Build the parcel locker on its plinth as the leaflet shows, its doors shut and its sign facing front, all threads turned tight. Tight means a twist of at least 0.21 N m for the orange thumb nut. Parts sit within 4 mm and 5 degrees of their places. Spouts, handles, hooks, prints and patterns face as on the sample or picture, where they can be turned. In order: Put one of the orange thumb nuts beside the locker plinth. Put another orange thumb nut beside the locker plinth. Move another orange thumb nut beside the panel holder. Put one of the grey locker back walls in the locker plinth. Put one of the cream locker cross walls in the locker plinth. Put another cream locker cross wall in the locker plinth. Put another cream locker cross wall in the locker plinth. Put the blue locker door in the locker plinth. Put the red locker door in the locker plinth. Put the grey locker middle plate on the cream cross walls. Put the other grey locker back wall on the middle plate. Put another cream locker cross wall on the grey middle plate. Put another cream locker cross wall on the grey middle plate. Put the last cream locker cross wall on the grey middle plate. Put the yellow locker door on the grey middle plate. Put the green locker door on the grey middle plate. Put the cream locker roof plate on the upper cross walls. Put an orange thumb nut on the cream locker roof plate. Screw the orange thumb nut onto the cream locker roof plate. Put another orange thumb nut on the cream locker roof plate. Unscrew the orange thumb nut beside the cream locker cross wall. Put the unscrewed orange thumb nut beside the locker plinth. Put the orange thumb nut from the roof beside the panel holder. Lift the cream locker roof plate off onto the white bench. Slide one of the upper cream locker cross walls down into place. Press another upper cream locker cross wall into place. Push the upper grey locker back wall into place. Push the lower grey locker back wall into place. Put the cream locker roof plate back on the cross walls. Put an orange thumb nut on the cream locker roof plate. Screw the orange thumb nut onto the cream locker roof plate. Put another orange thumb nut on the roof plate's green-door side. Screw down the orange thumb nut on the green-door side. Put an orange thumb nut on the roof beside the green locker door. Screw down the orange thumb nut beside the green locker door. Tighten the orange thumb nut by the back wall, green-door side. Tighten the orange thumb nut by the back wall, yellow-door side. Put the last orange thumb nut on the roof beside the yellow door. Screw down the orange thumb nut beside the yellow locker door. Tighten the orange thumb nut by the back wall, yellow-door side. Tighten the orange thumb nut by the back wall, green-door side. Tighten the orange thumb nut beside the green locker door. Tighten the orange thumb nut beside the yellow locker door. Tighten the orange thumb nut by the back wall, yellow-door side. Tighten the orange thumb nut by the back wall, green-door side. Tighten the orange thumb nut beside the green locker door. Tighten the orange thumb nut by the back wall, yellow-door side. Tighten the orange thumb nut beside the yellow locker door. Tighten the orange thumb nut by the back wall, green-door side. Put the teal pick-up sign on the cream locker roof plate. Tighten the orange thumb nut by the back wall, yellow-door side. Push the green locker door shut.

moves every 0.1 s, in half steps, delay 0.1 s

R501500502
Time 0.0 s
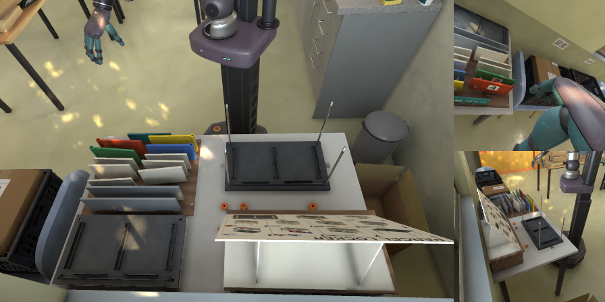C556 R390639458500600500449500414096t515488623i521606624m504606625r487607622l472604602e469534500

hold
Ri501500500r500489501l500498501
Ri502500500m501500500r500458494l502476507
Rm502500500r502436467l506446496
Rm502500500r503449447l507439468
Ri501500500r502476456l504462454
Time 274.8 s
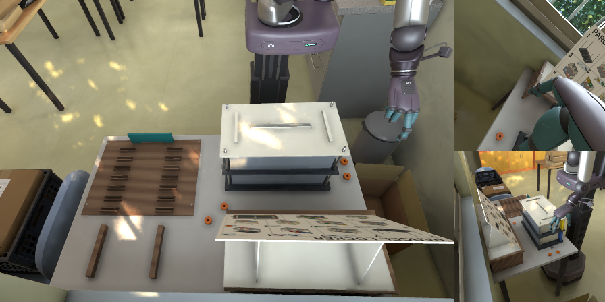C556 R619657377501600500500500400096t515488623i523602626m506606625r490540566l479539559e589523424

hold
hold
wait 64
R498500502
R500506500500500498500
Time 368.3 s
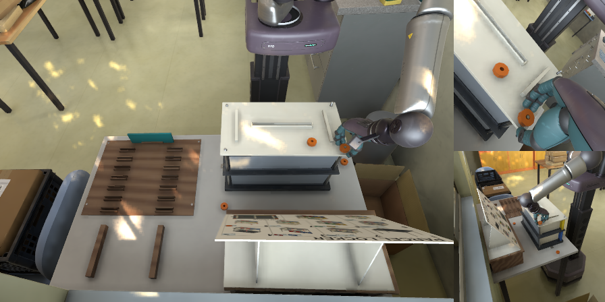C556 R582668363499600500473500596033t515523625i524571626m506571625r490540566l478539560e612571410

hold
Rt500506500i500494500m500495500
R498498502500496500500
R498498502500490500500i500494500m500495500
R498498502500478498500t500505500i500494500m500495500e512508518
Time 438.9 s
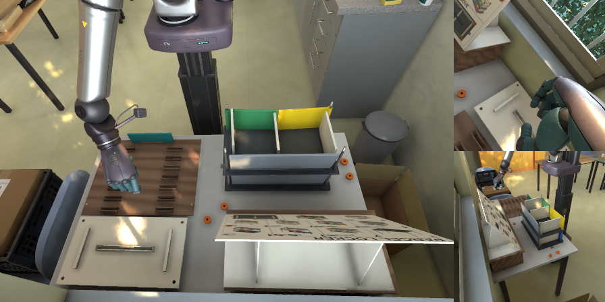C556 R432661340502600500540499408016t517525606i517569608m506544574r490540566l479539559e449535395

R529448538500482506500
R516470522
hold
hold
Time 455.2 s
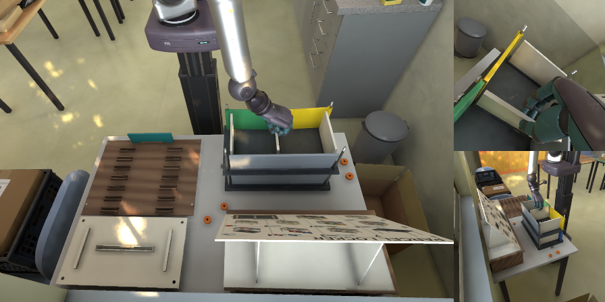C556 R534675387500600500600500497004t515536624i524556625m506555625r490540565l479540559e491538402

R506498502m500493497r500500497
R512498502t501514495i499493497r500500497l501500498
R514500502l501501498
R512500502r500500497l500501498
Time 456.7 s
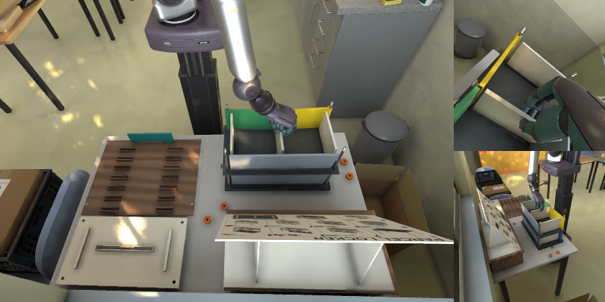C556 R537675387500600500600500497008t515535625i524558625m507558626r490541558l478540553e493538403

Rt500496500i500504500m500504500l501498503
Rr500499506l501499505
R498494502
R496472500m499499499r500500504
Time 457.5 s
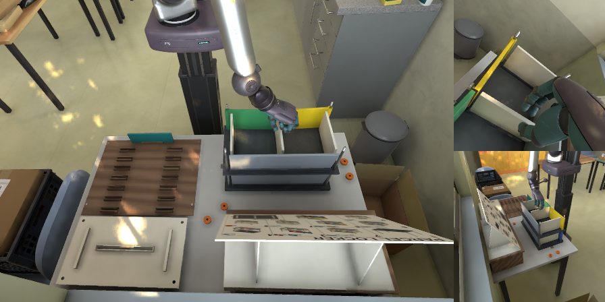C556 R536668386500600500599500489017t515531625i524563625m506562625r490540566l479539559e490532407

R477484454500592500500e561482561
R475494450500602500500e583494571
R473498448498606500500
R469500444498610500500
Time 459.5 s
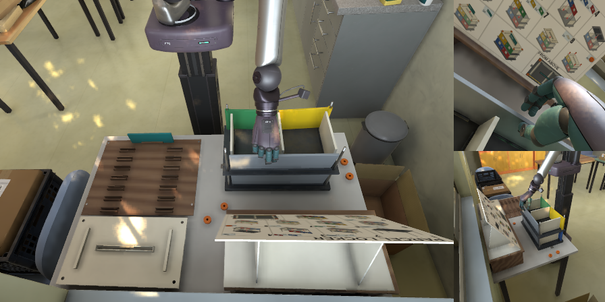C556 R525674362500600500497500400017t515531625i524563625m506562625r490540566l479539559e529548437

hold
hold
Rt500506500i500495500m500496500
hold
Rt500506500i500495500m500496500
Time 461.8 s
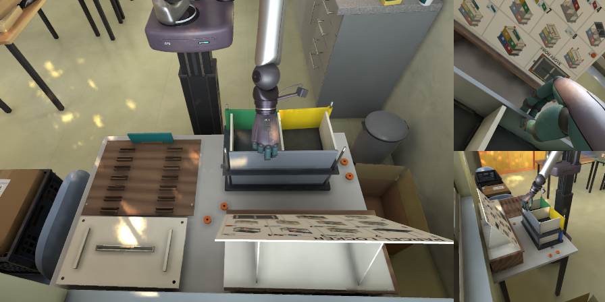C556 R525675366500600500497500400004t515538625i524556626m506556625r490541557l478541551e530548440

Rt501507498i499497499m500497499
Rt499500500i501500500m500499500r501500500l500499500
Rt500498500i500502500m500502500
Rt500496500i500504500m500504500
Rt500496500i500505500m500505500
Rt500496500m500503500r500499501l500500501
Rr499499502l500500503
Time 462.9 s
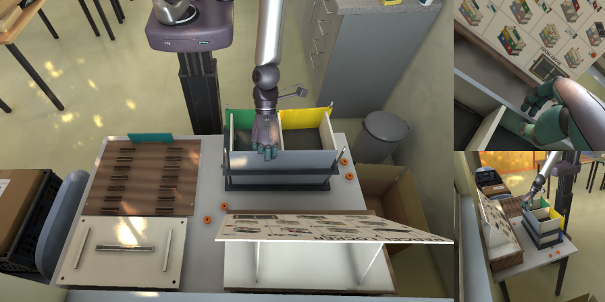C556 R525674366500600500497500400015t515532625i524562626m506561625r490540563l479539557e529547441

R460444473500466500500r500500502l500500502e415422425
R433462453500444500500r500500502e378426370
R419488441500430500500r500500502e356450342
R413512439500424498500e342480336
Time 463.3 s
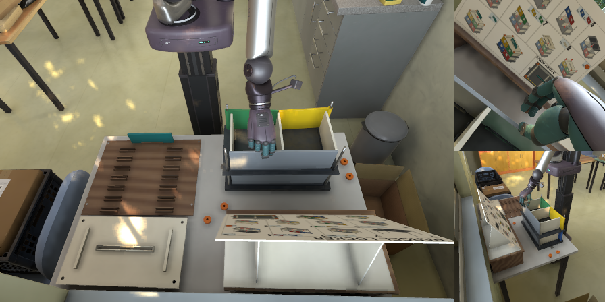C556 R518666361499600500517500401015t515532625i524562626m506562626r490540565l479539559e513535424

R409536443500420498500e330510336
R403554445500416496500e324538344
R399572457500414498500e336562362
R396584469500416498500i499500500e362584386
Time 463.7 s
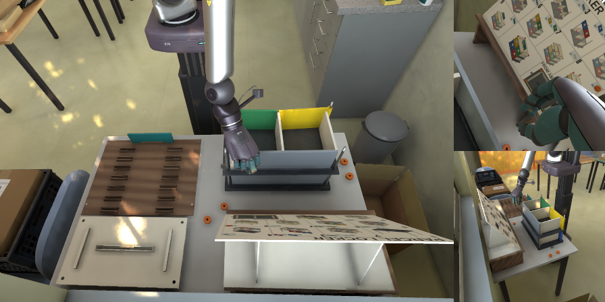C556 R506671352499600500554500416015t515532625i524562626m506562626r490540566l479539559e492536404

R396594487502420498500e395598409
R400600499502422498500
R400602509502424498500
R404604515500424500500
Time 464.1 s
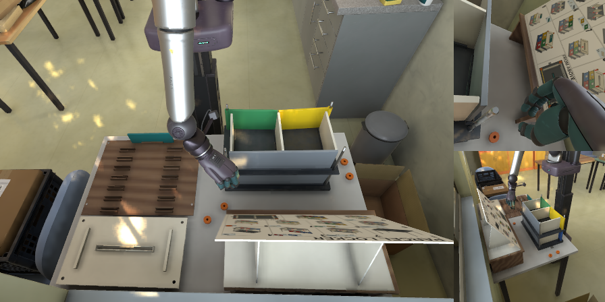C556 R489685347500600500587500450016t515532625i523562626m506562626r490540566l479539559e473551387

R404602519500426500500
R410596519500428500500
R424582517502438500500
R442562513500452500500
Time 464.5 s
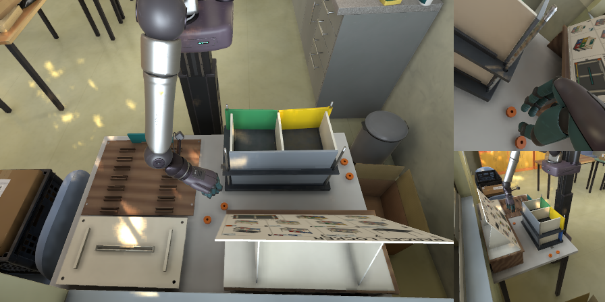C556 R472705350500600500600500497016t515532625i523562626m506562626r490540566l479539559e464576379

R464538510500470500500
R482518506
hold
hold
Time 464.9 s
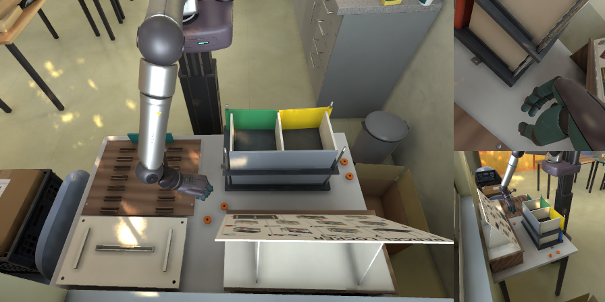C556 R466711351500600500599500514016t515532625i523562626m506562626r490540566l479539559e462582378

hold
hold
hold
R500498500
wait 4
R500498502
R500496502e500502500
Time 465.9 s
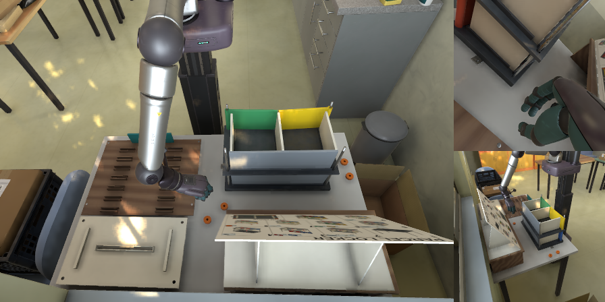C556 R466711351500600500599500514016t515532625i523562626m506562626r490540566l479539559e462583378

Re504500502
Re504504502
Re506504504
Re506506504
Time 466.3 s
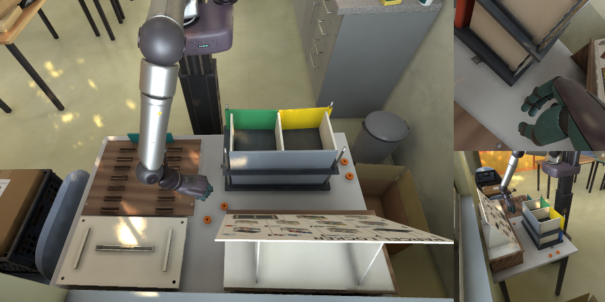C556 R466711351500600500599500514016t515532625i523562626m506562626r490540566l479539559e463583378

Re508506506
Re508506508
Re508508508
Re506508508
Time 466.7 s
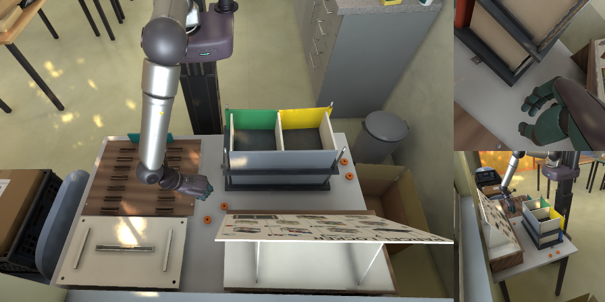C556 R466711351500600500599500514016t515532625i523562626m506562626r490540566l479539559e464584379

Re506508508
R498500502e506510508
Re504510508
hold
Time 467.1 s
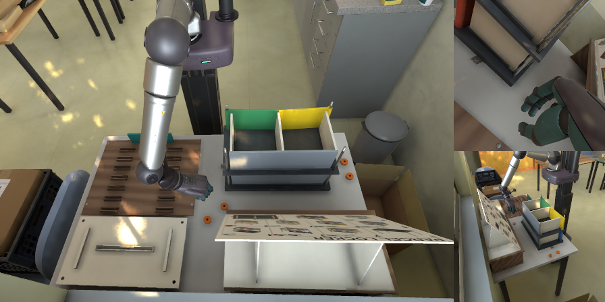C556 R466711351500600500599500514016t515532625i523562626m506562626r490540566l479539559e465585381

hold
hold
hold
R502500502510502498500t500506500i500494500m500494500
R504500502520504494500
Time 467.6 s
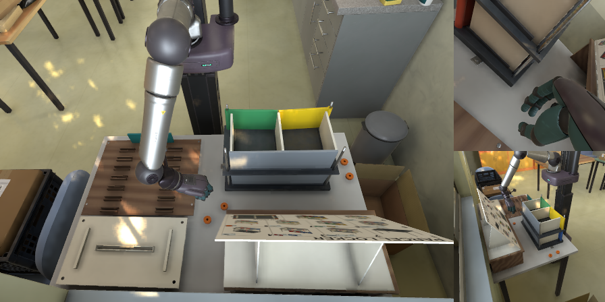C556 R466711351500600500599500514015t515532625i523562626m506562626r490540566l479539559e465585381

R508500504530508488500t500506500i500494500m500494500
R508500504536510486500t500506499i500493499m500494499
R510500506542512485500t500506500m500494500
R510500506544512485500t500502499i500498499m500499499
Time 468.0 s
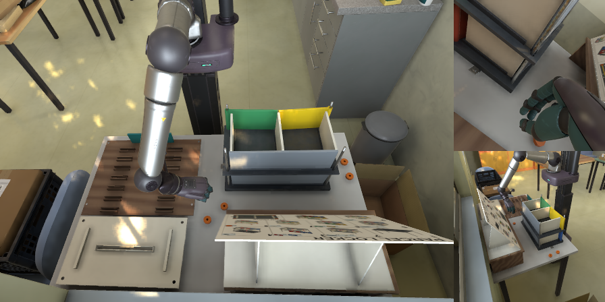C556 R468711352507598517599492509000t515539624i524553626m506554625r490540566l479539559e463593379

R512500506544512485500t501506498i500497499m500497498r500500499l500500499
R512500506544510485500t501510496i499495498m500495497r500500497l500500497
R510500506544510485500t501513495i498493498m500493497l501500497
R512502506544510485500t500504499i499498500m500498500r500500497l501501497
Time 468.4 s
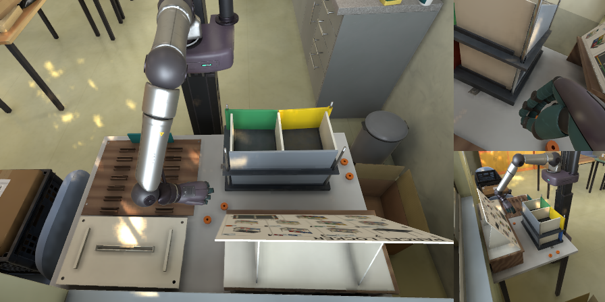C556 R470711353517589541598482499000t515543623i524551625m506551624r490540564l478539558e459604378

R512502506544512485500t500502500r500500497l501501498
R512502506542512485500l500500498
R512504506542512485500r500501498l500500498
R512504506542512485500t501504499l500500499
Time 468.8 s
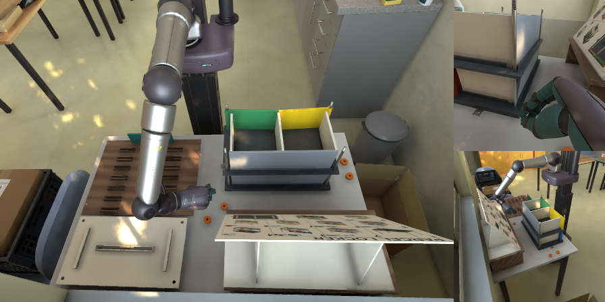C556 R473711355527574561596475487000t515542624i523551625m506551625r490540561l479540555e453617378

R512504504542512485500
R514504504540510485500
R524502506530508488500i500497499l500500501
R536502508518504492500
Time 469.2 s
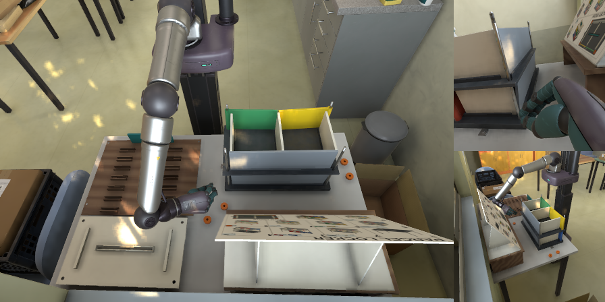C556 R475711356537555575592472475000t515542624i523551626m506551625r490541560l479540554e449632381

R548500507
R554500505
R556500503
R556500503
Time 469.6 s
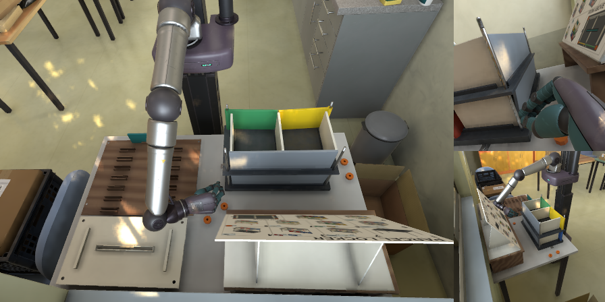C556 R483711357539550577592471472000t515542624i524551625m506551625r490541560l478540555e453632381

R556500503
R554500503
R554500501
R554500501
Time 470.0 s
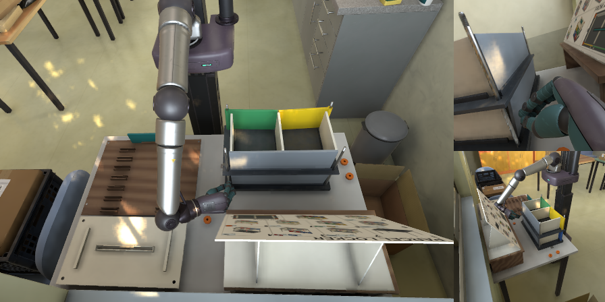C556 R493711357539550577592471472000t515542624i524551625m506551625r490541560l478540555e458631380

R554500501
R548500503
R534498502
hold
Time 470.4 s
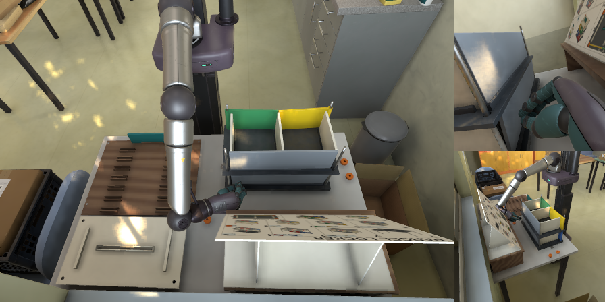C556 R502711357539550577592471472000t515542624i524551625m506551625r490541560l478540555e462631381

R504498502
hold
hold
R498498502502500500500
hold
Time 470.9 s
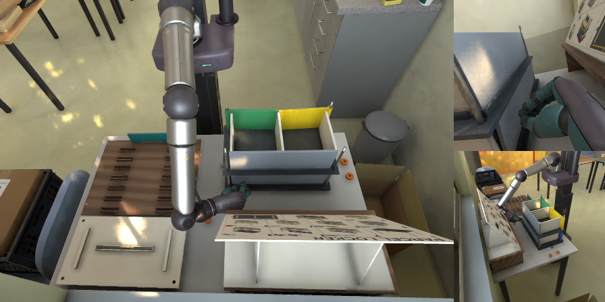C556 R503711357539550577591471472000t515542624i524551625m506551625r490541560l478540555e463631381

R500498506
R500498512
R500498514e498486498
R498498516
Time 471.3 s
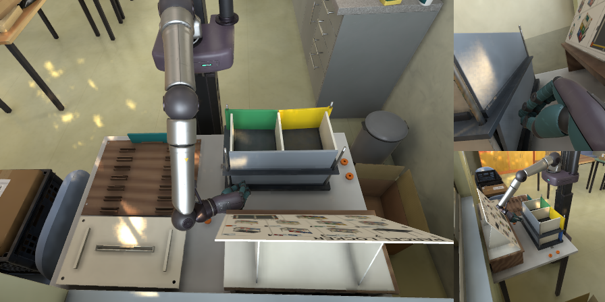C556 R503711357539549578592471472000t515542624i524551625m506551625r490541560l478540555e463630380

R498498514
R498498516
R500500516
R500498516
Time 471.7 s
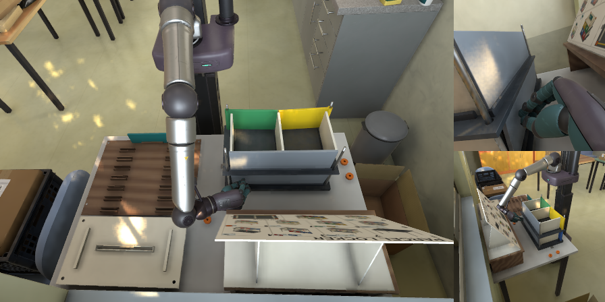C556 R503711359540549578591471472000t515542624i524550625m506551625r490541560l478540555e463628380

R500500518
R500498516
R500500512
hold
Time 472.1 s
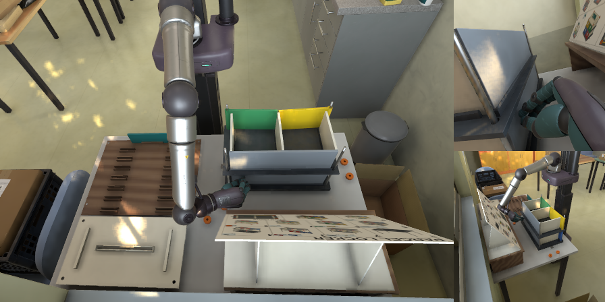C556 R503711362540549578591471472000t515542624i524550625m506551625r490541560l478540555e464626380

R498500506
hold
R498498504
hold
R498498496t500503499i499499500m500499500r500500501
R498498480t500498500i500504500m500504500r500500502l500500502
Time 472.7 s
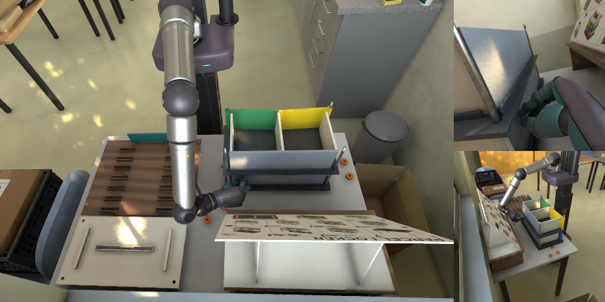C556 R503711362539549578592471472000t515542624i524550625m506551625r490541560l478540555e464626380

R486498470t500492500i500508500m500508500l501499503
R466498468t500491500i501511501m500509500r500500502
R444496477i500508500m500507500r500500502l501499503
R426496489t500496500r500500502l500500502
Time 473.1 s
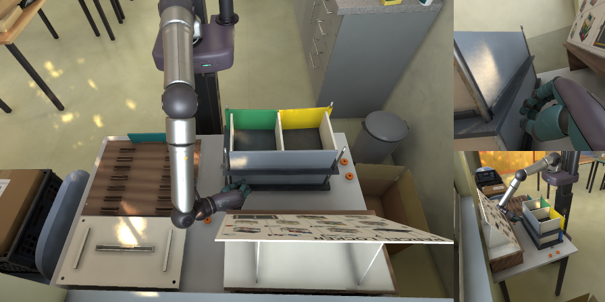C556 R501711357539549578592471472009t515535624i524560626m506559625r490541563l479539558e460631381

R418494499r500500502
R412494503r500500502
R410492505
R410488505
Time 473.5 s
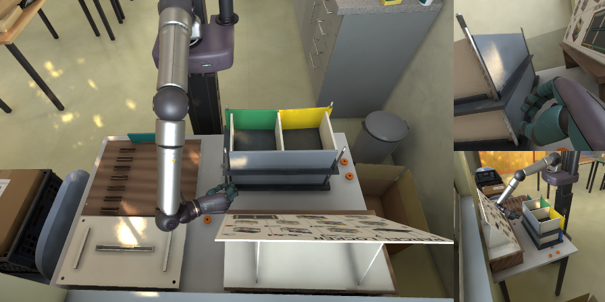C556 R489711356540549578591471472014t515533624i524561625m506561625r490541565l479539559e455632381

R418476507494500504500
R432458507484502510500e480416484
R452436509472502516500
R470418514464502520500
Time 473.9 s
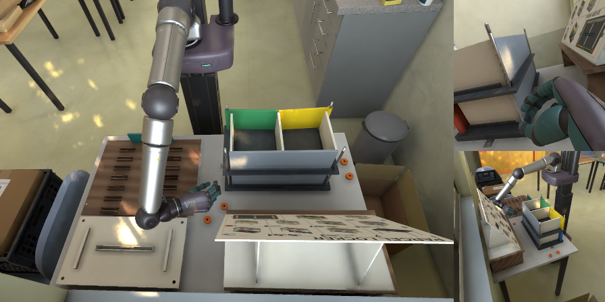C556 R474707357539554575592473472014t515533624i524561625m506561625r490541566l479539560e449621379

R484406518458502523500
R492400518456502523500
R492398520456502525500
R494398520458502525500
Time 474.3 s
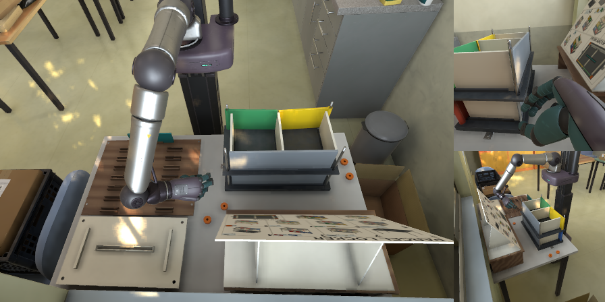C556 R471692358531575558595479476014t515533624i524561625m506561625r490541566l479539560e457589380

R494398520458502525500
R494400520458502523500
R496402522458502523500
R498404522458502523500
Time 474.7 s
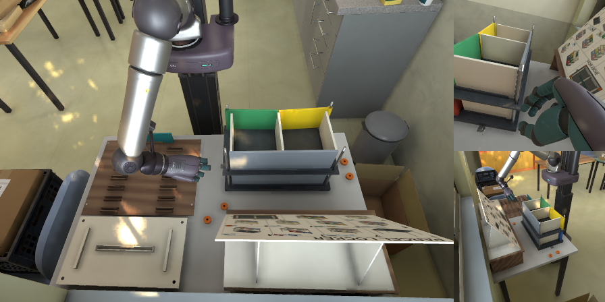C556 R469676360520591536597487479014t515533624i524561625m506561625r490541566l479539560e465563391

R502410526458502525500
R506418530458502523500
R513428540462508521500
R523434548470516518500
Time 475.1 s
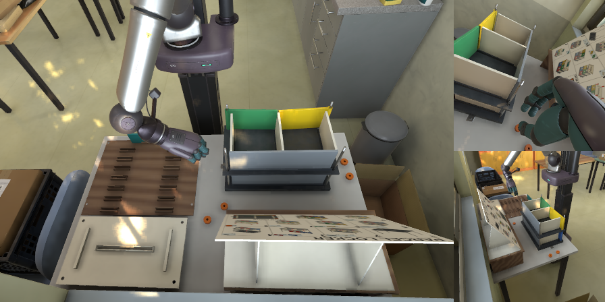C556 R469662364507599512598496480014t515533624i524561625m506561625r490541566l479539560e470543409

R537446565480528514500
R551460581490538508500
R565474595496544504500
R575486603500548500500
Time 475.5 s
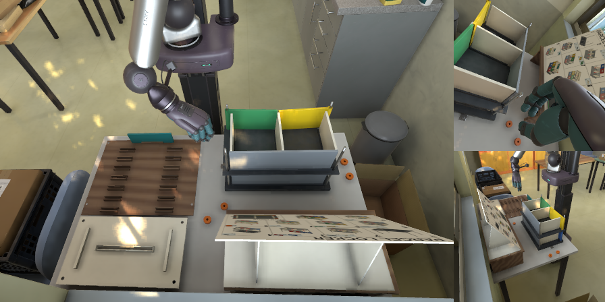C556 R476653374500600500593500464014t515533624i524561625m506561625r490541566l479539560e472530430

R581492609500550500500
R582496613500550498500
R573496605500544500500
R555498585502536500500
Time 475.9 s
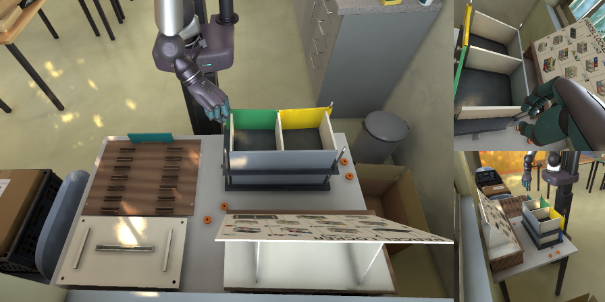C556 R490652391500600499579499439014t515533624i524561625m506561625r490541566l479539560e467523451

R541498565502528500500
R535500550500524500500
R535500546500520500500
R531500544500518500500
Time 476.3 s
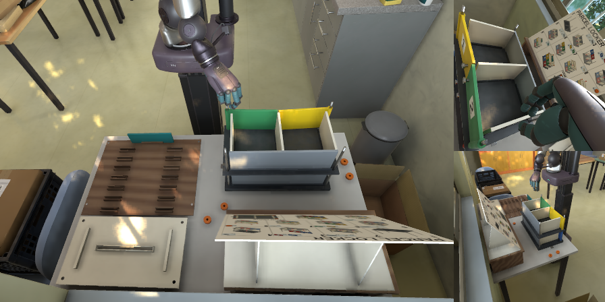C556 R498652402500600500568500426014t515533624i524561625m506561625r490541566l479539560e463522459

R527498540500518500500
R524498534500516498500
R522498534500516498500
R522500532500516498500
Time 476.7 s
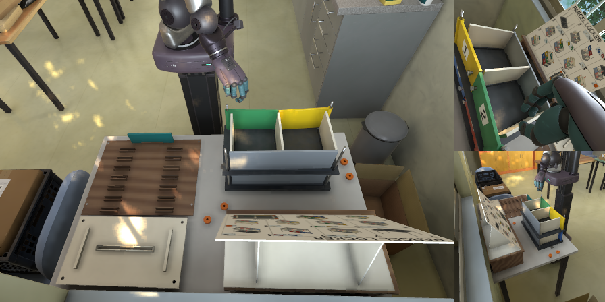C556 R503652409500600500560500420014t515533624i524561625m506561625r490541566l479539560e461521463

R524498532500516500500
R522498532502514500500
R525500538502516500500
R529502542500520500500
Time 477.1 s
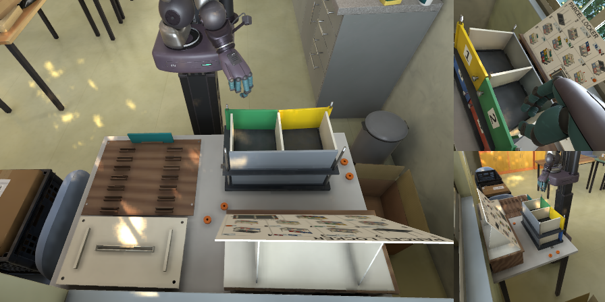C556 R507651414500600500553500415014t515533624i524561625m506561625r490541566l479539560e461521465

R533504548500524500500
R535504550500526500500
R541512559502532500500
R547522567502540500500e574512517
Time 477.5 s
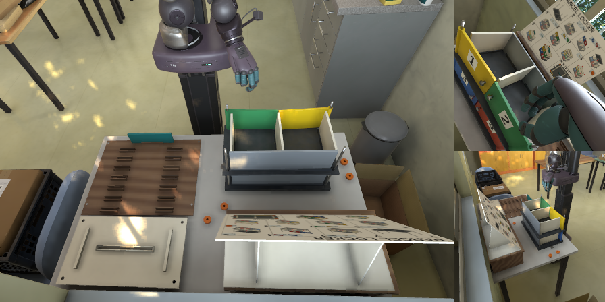C556 R513652422500600499542499409014t515533624i524561625m506561625r490541566l479539560e466522467

R549546569502536500500e610522513
R543572563e638536504
R529596542500510500500e658554490
R516608522e664570476
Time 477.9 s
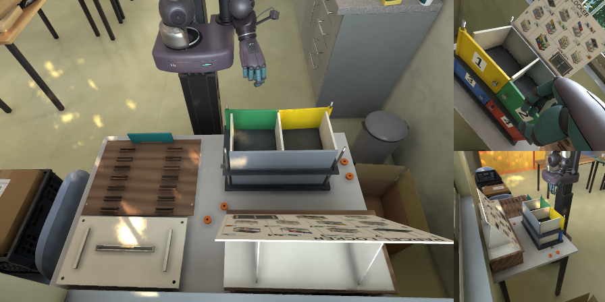C556 R521660433500600499525499403014t515533624i524561625m506561625r490541566l479539560e487527468

R508614508e660586474
R504616502e652598478
R502616500e640610482
R502616500e626618482
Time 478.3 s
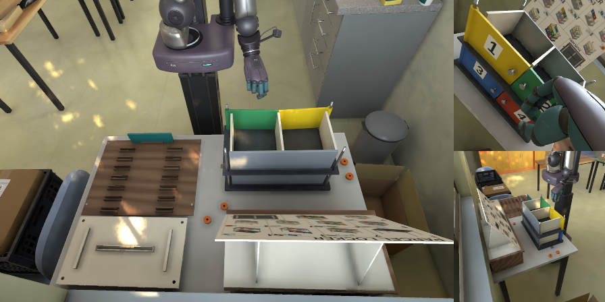C556 R523677435500600499525499403014t515533624i524561625m506561625r490541566l479539560e507538465

R502616500e614624480
R502616500e600628479
R502608500
R502594502
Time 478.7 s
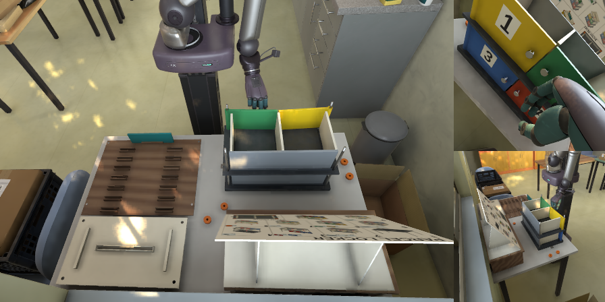C556 R524699434500600500524500403014t515533624i524561625m506561625r490541566l479539560e531564461

R500566502
R498534500
hold
R498502500
